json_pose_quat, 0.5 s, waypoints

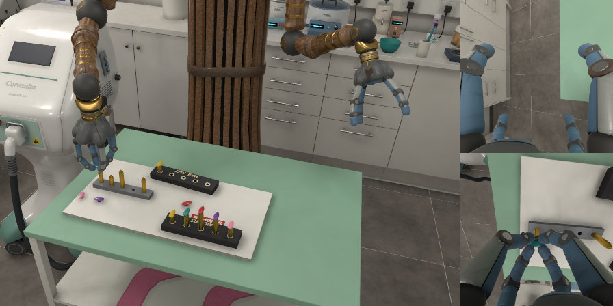R 607 -495 893, 0 0 -100, 88 47 0, 18, tips 0 -19 180, 18 0 179, 0 18 179, -19 0 179. L 625 439 1079, 54 19 -82, 31 -95 -2, 195, tips 0 110 179, 110 0 179, 0 -110 179, -110 0 179. Base. Camera 1797 -212 1721, -83 11 -55, 10 99 4
{"right": {"position": [0.607, -0.495, 0.893], "rotation": [0.000, -0.513, -0.858, 0.002], "gripper": 0.018, "thumb": [0.000, -0.019, 0.180], "index": [0.018, 0.000, 0.179], "middle": [0.000, 0.018, 0.179], "ring": [-0.019, 0.000, 0.179]}, "left": {"position": [0.625, 0.439, 1.079], "rotation": [0.057, -0.942, -0.147, -0.296], "gripper": 0.195, "thumb": [0.000, 0.110, 0.179], "index": [0.110, 0.000, 0.179], "middle": [0.000, -0.110, 0.179], "ring": [-0.110, 0.000, 0.179]}, "base": [0.000, 0.000, 0.000]}

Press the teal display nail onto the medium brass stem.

{"right": {"position": [0.607, -0.495, 0.882], "gripper": 0.003, "thumb": [0.000, -0.015, 0.177], "index": [0.013, 0.002, 0.176], "middle": [0.002, 0.013, 0.176], "ring": [-0.014, 0.000, 0.177]}}
